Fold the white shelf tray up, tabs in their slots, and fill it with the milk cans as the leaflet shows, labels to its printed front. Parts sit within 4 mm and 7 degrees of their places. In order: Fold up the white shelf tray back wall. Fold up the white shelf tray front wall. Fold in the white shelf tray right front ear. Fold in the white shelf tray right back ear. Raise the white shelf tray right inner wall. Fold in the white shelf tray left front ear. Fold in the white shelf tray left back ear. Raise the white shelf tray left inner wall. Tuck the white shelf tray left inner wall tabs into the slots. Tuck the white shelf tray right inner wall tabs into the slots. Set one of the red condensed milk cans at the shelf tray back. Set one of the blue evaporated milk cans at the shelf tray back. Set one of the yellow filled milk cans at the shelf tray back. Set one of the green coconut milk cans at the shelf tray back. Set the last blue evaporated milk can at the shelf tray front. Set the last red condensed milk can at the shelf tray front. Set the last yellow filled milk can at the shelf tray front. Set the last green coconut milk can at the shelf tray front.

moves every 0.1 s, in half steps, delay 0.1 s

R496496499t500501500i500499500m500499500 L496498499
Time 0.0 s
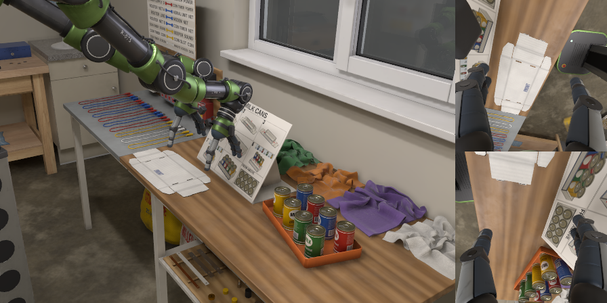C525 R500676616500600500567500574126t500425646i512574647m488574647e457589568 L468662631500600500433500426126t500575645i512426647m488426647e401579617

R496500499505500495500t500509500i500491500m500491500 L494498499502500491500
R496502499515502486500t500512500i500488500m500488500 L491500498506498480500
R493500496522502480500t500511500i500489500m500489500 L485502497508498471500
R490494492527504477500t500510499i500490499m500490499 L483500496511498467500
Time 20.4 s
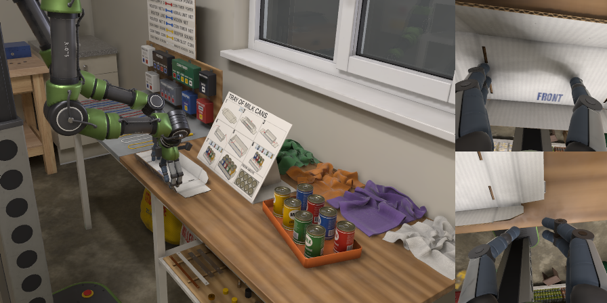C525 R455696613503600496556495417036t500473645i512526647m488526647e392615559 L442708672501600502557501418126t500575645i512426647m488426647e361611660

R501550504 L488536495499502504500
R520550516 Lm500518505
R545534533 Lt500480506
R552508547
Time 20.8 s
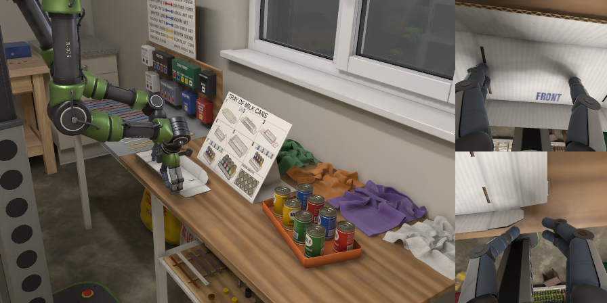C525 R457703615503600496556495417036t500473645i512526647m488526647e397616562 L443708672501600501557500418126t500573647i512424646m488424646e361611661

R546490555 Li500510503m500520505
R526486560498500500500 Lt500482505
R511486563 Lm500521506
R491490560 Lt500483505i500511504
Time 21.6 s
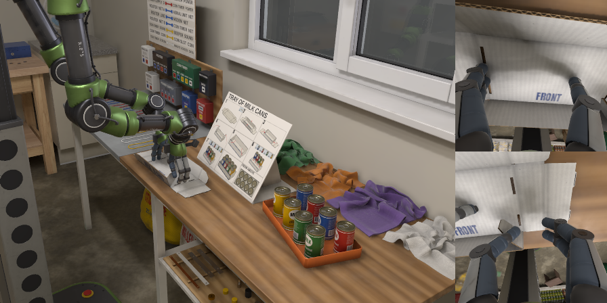C525 R458700632503600495556494418035t500473646i512526647m488526647e405616567 L443708672501600500557500418126t500573646i512425646m488425646e361611661

R525462509500502500500t500499500 Lt500485505
R572450510500514500500 Li500512504m500522507
R608454514500526500500t500499500 Lt500485505m500522507
R629470517500538500500 Lt500485505m500522506
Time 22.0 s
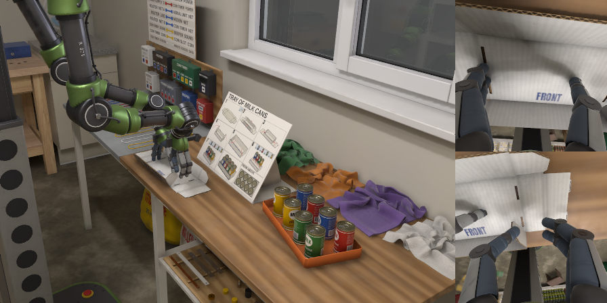C525 R466694633503600496551495414036t500473646i512526647m488526647e408616570 L443708672501600501557500418126t500574646i512426646m488425647e362611661

R636488517500544500500 Li500511504
R625510526503542497500 Lt500486505m500522506
R606532532506534492500
R572554528506522490500 Lm500522506
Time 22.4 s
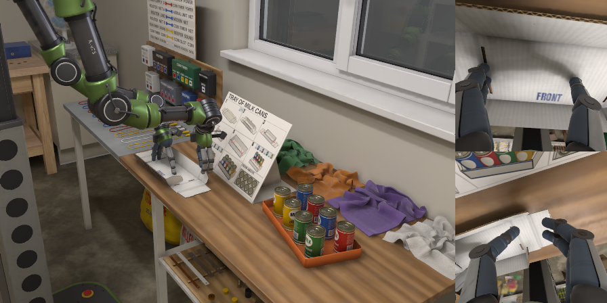C525 R487694637503600497530496405036t500472646i512526647m488526647e422614577 L443708672501600501557501418126t500574646i512427647m488426647e361611661

R534566515 L486536495
R494556491501498498500t500501500
R463534472500488500500 Lt500486504
R446508470499476502500 Li500510503
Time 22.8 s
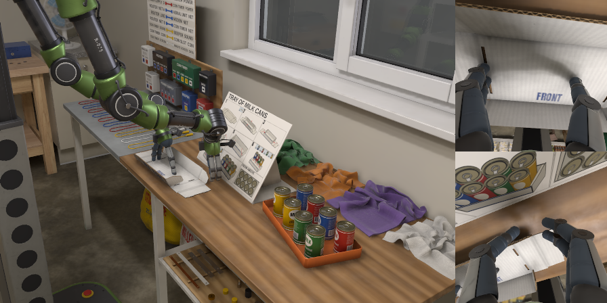C525 R489703637505600498528497404035t500473646i512526647m488526647e424613579 L443708672501600501557500418126t500574646i512427647m488426647e361611660

R444490480497468503500
R447484500495464503500
R449486518495462503500t500499500 Lt500487505m500523506
R457490537495466503500
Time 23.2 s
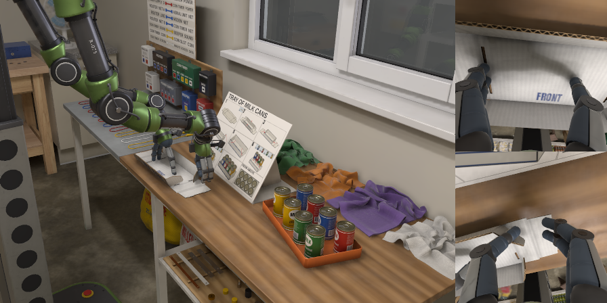C525 R480700636504600497545495411034t500474646i512526647m488526647e419614576 L443708672501600501557501418126t500574645i512427647m488426647e361611661

R466496547497472505500
R477504553499482504500t500498500 Li500509504
R487504548500488502500 Li500509503
R491486521500476500500
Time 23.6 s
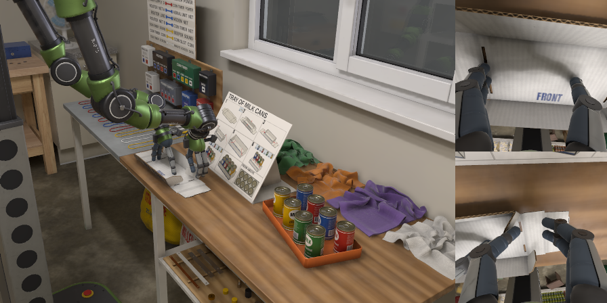C525 R475700643503600496556495418035t500473646i512526647m488526647e421613580 L443708672500600501557501418126t500575646i512427647m488426647e361611660

R496462491498456499500t500498500 Li500508503
R501448463492424492500
R510448448488398482500 Li500508503
R523466433485380473500t500501500 Lm500522505
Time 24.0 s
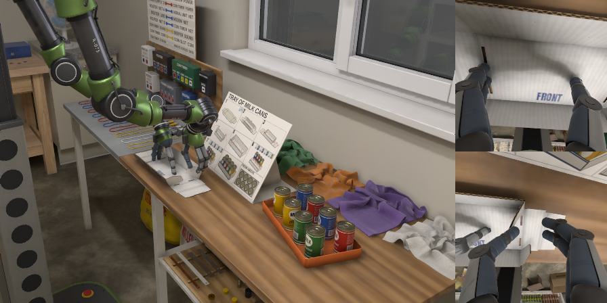C525 R475693640510599495582489443037t500472646i512526647m488526647e420614579 L443708672501600501557501418126t500575646i512427647m488426647e361611660

R535490420485370464500t500501500
R541520412491368461500 Lt500487504i500507502
R544540416497368462500
R535558432503370470500
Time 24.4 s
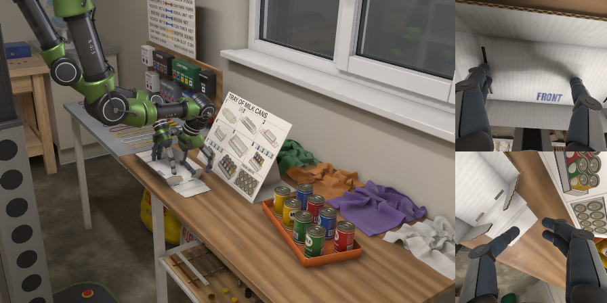C525 R482694626532595506594468513036t500472646i512526647m488526647e415615574 L443708672501600501557501418126t500575645i512427647m488427647e361611660

R526562453503380479500
R514548472502414489500 Lt500488505m500520506
R507528488 Li500507503
R503512497500482498500
